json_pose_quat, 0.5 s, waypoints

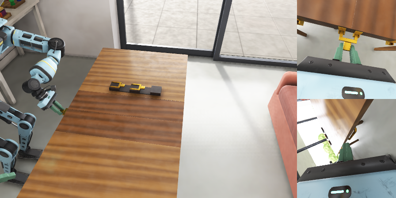R 503 -445 784, 53 67 -52, -35 -38 -85, 0. L 504 -1 716, 57 -1 -82, -1 -100 0, 21. Base. Camera 1143 -854 1691, -11 72 -68, 99 15 0
{"right": {"position": [0.503, -0.445, 0.784], "rotation": [0.466, -0.818, 0.300, -0.153], "gripper": 0.000}, "left": {"position": [0.504, -0.001, 0.716], "rotation": [0.001, 0.954, -0.006, 0.300], "gripper": 0.021}, "base": [0.000, 0.000, 0.000]}

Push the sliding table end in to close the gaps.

{"right": {"position": [0.507, -0.447, 0.827], "rotation": [0.440, -0.847, 0.265, -0.135]}, "left": {"position": [0.516, -0.001, 0.717], "rotation": [0.002, 0.954, -0.006, 0.301], "gripper": 0.000}, "base": [0.000, 0.000, 0.001]}
